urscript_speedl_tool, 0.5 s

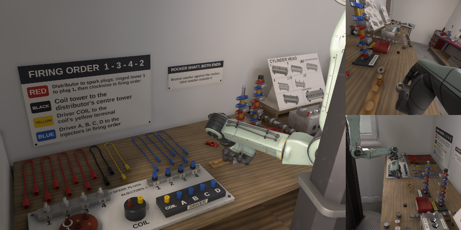R 264 634 967, -6 94 33, 99 1 15, 9, tips 22 35 129, 24 74 131, 8 52 81, -13 49 72. Base. Camera 1501, 1 41 91, 100 -2 0

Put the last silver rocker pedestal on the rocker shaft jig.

speedl(in_tool([0.185, 0.061, -0.112, 0.07, 0.01, -0.19]), a=5)
rq_move(255)
set_thumb([0.000, 0.000, 0.000])
set_index([0.000, 0.000, 0.000])
set_middle([0.000, 0.001, -0.005])
set_ring([0.000, 0.002, -0.005])
set_base([0.000, 0.000, 0.000])
